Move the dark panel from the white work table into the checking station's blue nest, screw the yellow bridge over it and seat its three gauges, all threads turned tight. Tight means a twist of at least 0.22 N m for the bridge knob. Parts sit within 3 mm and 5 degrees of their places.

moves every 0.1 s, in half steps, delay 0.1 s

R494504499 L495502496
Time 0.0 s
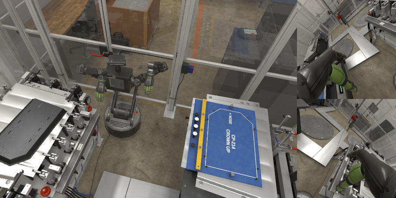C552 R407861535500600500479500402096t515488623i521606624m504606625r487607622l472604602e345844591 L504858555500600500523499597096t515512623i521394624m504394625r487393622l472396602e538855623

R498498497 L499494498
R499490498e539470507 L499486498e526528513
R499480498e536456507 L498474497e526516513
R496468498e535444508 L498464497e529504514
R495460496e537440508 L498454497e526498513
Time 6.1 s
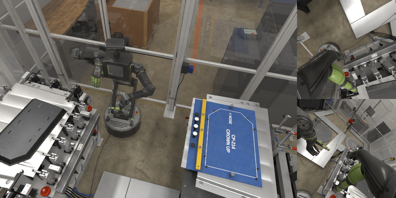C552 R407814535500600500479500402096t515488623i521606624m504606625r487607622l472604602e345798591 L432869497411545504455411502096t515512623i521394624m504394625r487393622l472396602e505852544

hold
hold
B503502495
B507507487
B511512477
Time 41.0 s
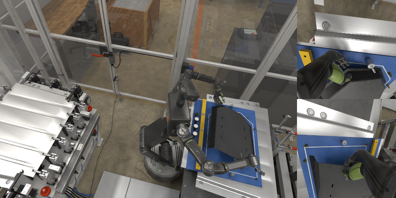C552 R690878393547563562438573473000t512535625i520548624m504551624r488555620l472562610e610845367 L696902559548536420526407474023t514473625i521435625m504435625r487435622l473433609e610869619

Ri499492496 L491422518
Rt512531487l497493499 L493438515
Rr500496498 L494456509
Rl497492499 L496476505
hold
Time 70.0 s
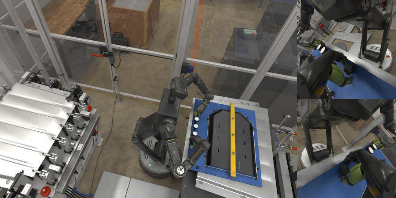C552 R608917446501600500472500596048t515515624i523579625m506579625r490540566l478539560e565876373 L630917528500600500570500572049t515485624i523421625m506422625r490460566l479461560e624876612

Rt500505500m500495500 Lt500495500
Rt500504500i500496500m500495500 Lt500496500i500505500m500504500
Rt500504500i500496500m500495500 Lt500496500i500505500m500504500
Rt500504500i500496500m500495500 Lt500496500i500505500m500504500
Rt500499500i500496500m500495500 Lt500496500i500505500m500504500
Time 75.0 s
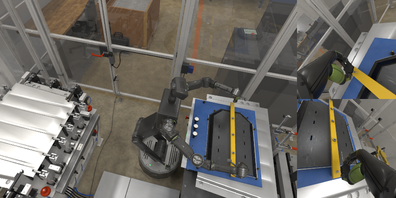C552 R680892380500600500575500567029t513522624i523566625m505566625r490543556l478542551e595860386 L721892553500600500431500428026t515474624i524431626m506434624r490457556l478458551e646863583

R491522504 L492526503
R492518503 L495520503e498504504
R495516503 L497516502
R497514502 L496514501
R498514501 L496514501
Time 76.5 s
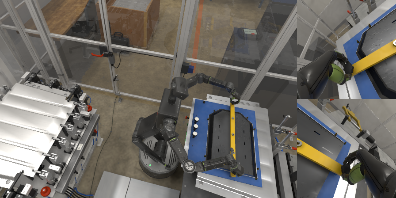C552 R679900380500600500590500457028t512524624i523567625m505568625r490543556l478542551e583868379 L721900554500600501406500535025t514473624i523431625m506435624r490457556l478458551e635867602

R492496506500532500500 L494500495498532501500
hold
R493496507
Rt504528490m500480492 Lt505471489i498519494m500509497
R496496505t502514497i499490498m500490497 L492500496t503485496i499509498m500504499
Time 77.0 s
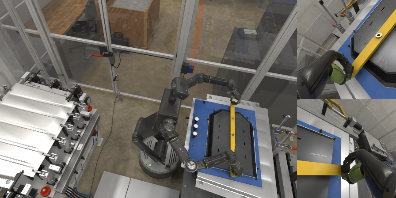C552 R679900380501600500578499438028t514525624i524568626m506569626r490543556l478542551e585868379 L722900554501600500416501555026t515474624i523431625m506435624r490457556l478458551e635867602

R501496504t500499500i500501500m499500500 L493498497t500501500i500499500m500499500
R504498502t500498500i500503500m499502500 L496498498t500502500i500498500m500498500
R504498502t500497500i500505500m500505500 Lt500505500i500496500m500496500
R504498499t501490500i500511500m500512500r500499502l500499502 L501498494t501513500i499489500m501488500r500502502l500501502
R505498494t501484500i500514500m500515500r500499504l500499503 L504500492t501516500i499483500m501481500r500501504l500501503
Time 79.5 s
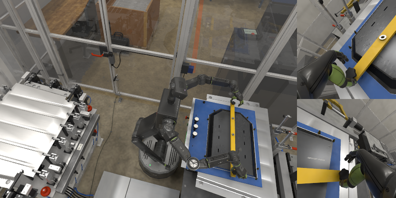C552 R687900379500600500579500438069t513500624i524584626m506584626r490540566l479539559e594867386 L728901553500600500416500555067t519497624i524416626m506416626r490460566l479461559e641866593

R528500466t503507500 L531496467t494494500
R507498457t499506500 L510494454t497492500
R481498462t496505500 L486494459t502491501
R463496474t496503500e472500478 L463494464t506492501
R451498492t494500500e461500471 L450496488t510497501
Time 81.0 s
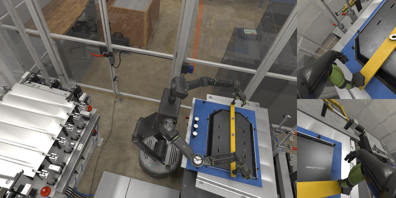C552 R693901374499600500579501438065t518504624i524584626m506584626r490540566l479539559e597866388 L735902549499600500417499555068t509499623i524416626m506416626r490460566l479461559e645865586

R462496473t495505500 L463494467t507492501e492504517
R450498491t492502500 L449496486t511497501e482504537
R444500514t490496500 L442500508t512504501
R456502535t491488501 L453502535t511512501
R479504554t496482501 L474504554t505516501
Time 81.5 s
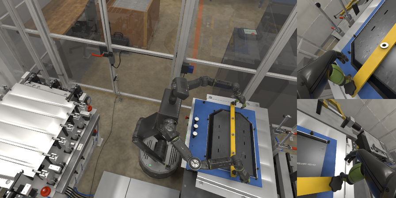C552 R684900370500600500578500437046t512523623i524584626m506584626r490540566l479539559e588867381 L727900543500600500417500556047t518478624i524416626m506416626r490460566l479461559e641866594

R510502554t502484501 L505506553t498515500
R537500543t506489500 L530508540t495512500
R549500515t509496501 L543506514t494506500
R547502487t509503501 L547502487t493500500
R529502465t506507501 L531498467t493495500
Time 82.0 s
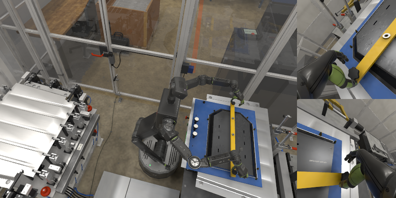C552 R689901378499600500579500438071t514498624i524584626m506584626r490540566l479539559e596867387 L731901553499600500416500555070t519501624i524416626m506416626r490460566l479461559e643865590

R508498455t503510501 L509496453t496492500
R482496459t499510500e489490488 L485494454t500491501
R461498471t497509500 L465494463t506491501
R450500491t494504499 L449498486t511496501
R447502515t492498500 L442500511t512503501
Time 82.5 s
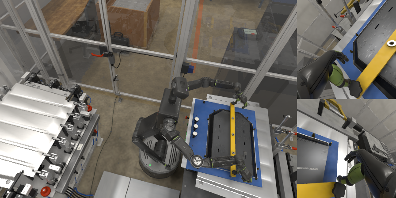C552 R689901369500600500578500438052t522517624i524584626m506584626r490540566l479539559e592866384 L732901544500600500417500556051t507482623i524416626m506416626r490460566l479461559e643866589

R457502537t492490500 L453502535t510511501
R480502555t496483501 L476504553t504515501e481496532
R489498558t502482501 L487504555t499515500e484496526
R482494551t507487501 L484500547t495512500
R477496530t509494501 L482500530t494507500
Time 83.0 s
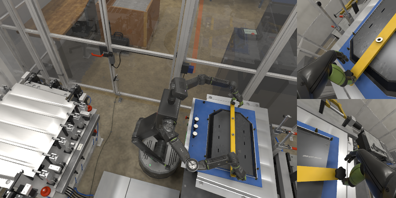C552 R681901377500600500578500438062t509507624i524584626m506584626r490540566l479539559e587868381 L723901551500600500417500555061t522492624i524416626m506416626r490460566l479461559e637866599

R485498510t504501500 Lt495499500
Rt502505500 L493494497t496495500
hold
Rt500504500
hold
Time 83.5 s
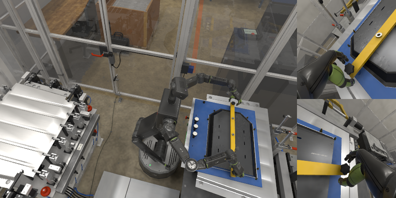C552 R679901380500600500578500438061t516508624i524584626m506584626r490540566l479539559e586868380 L722900554500600500417500555061t515491624i524416626m506416626r490460566l479461559e636866601

Lt500499500
R497494502 L495496503
hold
hold
hold
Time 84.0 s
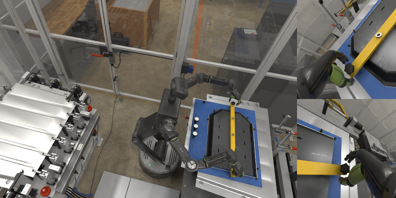C552 R679900380500600500578500438059t515510624i524584626m506584626r490540566l479539559e586868380 L722900554500600500417500555060t515490624i524416626m506416626r490460566l479461559e636866601

R515502490
R529506482
R536504492
R538500506
R540498499
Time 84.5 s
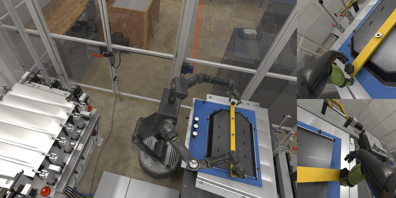C552 R685901378499600500578501438065t515504624i524584626m506584626r490540566l479539559e592868384 L721900554500600500417500555060t515490624i524416626m506416626r490460566l479461559e636866601

R537498479t500507501
R524498464t499508501
R510498459t498508500
R509498467
R513498486t497503500
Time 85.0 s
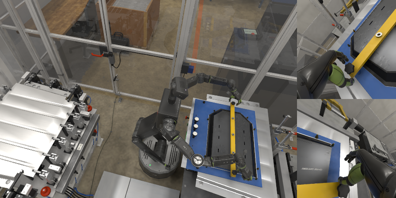C552 R693901372499600500578501438057t516512625i524584626m506584626r490540566l479539559e598866389 L722900554500600500417500555060t515490624i524416626m506416626r490460566l479461559e636866601

R509498523t499498500
R493498553t500497500
R468498556t500496500e475510481
R443496541e457506466
R427494514
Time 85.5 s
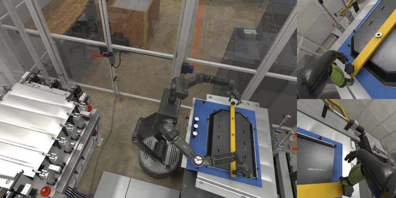C552 R691901380500600499578500438059t515510625i524584626m506584626r490540566l479539559e594867386 L722900554500600500417500555060t515490624i524416626m506416626r490460566l479461559e636866601

R425492493
R450494488
R479498495
hold
hold
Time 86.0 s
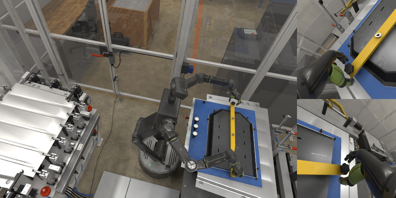C552 R679900380500600500578500438059t515510625i524584626m506584626r490540566l479539559e586868380 L721900554500600500417500555060t515490624i524416626m506416626r490460566l479461559e636866601

hold
hold
R496496498
R495496496
hold
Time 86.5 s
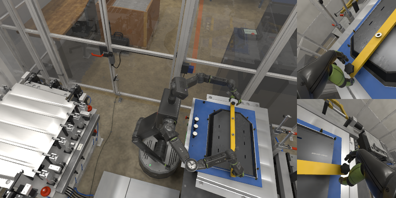C552 R679900380499600500578500438059t515510625i524584626m506584626r490540566l479539559e586868380 L722900554500600500417500555060t515490624i524416626m506416626r490460566l479461559e636866601

hold
hold
R500500500502474499500t501502500m500498500
R500502500502448499500t501513499i500494500m500493499r500500499l500500499 L497498499500494500500t500496500i500504500m500504500
R497502499501428502500t500503500i500499500m500498500r500500501l500500501 L496498498500466500500t500491500i499504500m500504499r500500499
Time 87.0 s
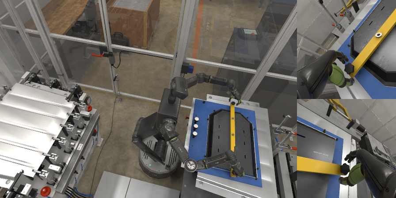C552 R679900380500600500589500454055t515513625i524583626m506582626r490540566l479539559e583868379 L722900554500600500416500554058t515490624i524417626m506416626r490460566l479461559e636866601

R497502499501414502500t501513498i500493499m500492498r500500498l500500498 L496498498500434500500t500495500i500504500m500505500r500500501
R500500500502410499500t500499500i500497499m500498500r500500501l500500501 L496498498501412497500t500495500i500503500m500503500r500499500e508512487
R499500498502414499500t500507499i500496499m500496499r500500499l500500499 L496500498501402497500t500498500i500503500m500503500r500500501
R500500500502422499500t499497501i500496501m500496501r500500501l500500501 L498502497499404498500t500497500i500505500m500505500
R501500502502434499500i500496500 L498500497500416500500t500497500i500505500m500505500
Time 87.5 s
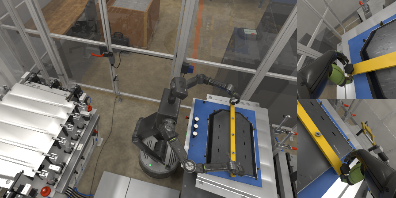C552 R679901380499600500596501529041t515520624i524576625m506575625r490540565l479539559e585869380 L721901554500600499402500480045t515482624i524423626m506423625r490460566l479461559e638868597

R501500502502460499500i500496500m500496500 L497500499503448501500t500496500i500505500m500505500
Ri500494500m500495500 L497498499503480501500t500496500i500506500m500505500
Ri500496500m500495500 L497496502500496500500t500496500i500506500m500505500
R494494502i500496500m500496500 Lt500496500i500506500m500505500
Ri500495500m500495500 Lt500496500i500503500m500505500
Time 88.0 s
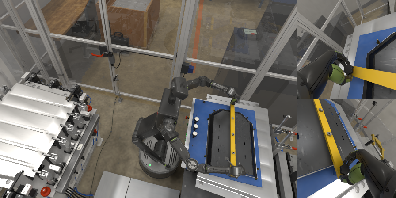C552 R679901380500600500589500545037t515517625i524569625m506568625r490540566l478539559e588869381 L721901554500600500410500457033t516478624i524430626m506430625r490460567l479461559e641868593

R497498499500504500500m500495500 L497500499500502500500t500496499i499504499m500502499r500500499
R499500498498528501500i500495500m501500500 L497500499500516500500t501483496i498510497m500508497r500500497l500500498
R497500499498558501500i500497500e470498482 L496500501500532500500t502471490i498516495m500513494
R496498501497578499500t501514498i499495499m500494498r500500499l500500499 L496498501500546500500t503467488i498517495m500515494r500500497l501500497
R496496501499586498500t502527493i498490496m499487495r500500497l501500497 L496498501501554502500t502467488i498519494m500515494r500500497
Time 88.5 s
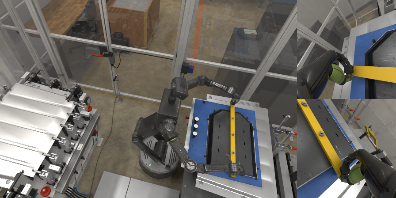C552 R680901380499600500599501511033t515518625i524565626m507568626r490540566l478539559e583868378 L721901554500600500403500477029t516475624i524431625m506432625r490460564l479461557e639868597

R498496501499592498500t504536488i498484494m499482492 L497498499498560501500r500500497l501499497e484492526
R498496501499598498500r500500497e521506512 L497500499498564501500m499516494r500500497
R499494503499600498500i497482494m499481493r500500497l501501498 L496500501498566501500r500500497l500500498
R499494503499602498500l501501498 L496500501498568501500r500499497l500500498
R501494504497604499500r500500497l500500498 L496500501500570500500
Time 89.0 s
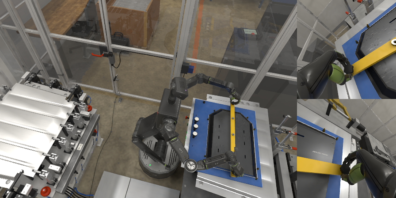C552 R679902379500600500570500428029t514522624i523564625m505566626r490540561l479540555e588869382 L722901553500600500406500535028t516475624i523431625m506432625r490460559l479460554e635868602

R499494506497604499500t505533489m500482492r500500497l500500498e581490558 L493500500500570500500
R499492506499604498500 L493500500499570503500m500515494r500499498l500499498
R499492506500606500500r500501497l500501498 L493500500499572503500
R499492506500598500500 L492500498499566503500t497469489i499521494
R500490507498586501500 L491500497499554503500r499499499l500499499
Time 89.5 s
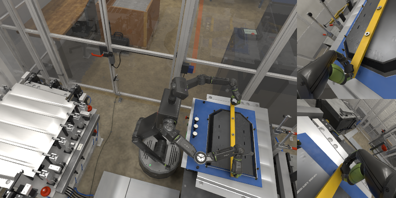C552 R679902379500600500482500402029t512522624i523564625m506567626r491541557l479540552e608867399 L722901554500600500444500583028t521474624i522429626m506433625r490459557l478459551e640868595

R500490507497560499500t508533489m500481491r499501499l500501499 L489500498501538502500t493470489m500513495
R498490508499528498500
L487500499501508502500
R500490507502500499500i498482493m499479491r500502499 Lt491470488r500499499
hold
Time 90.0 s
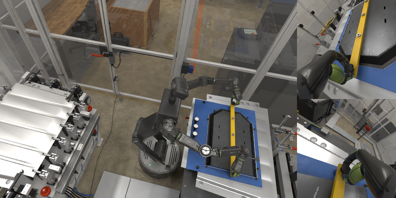C552 R679902379499600499455499411029t512522624i523564626m507567626r490542556l478541551e614864408 L722901554501600500456501590028t522474624i522429626m506433625r490458556l478458551e642867592

hold
Rt505517496i498491497m500489496r499500500 Lt490470488
R500488507t500499500i499500500m501500500r500499500
Rt500498500i500502500m500502500 Lt489470488
Rt500496500i500504500m500503500
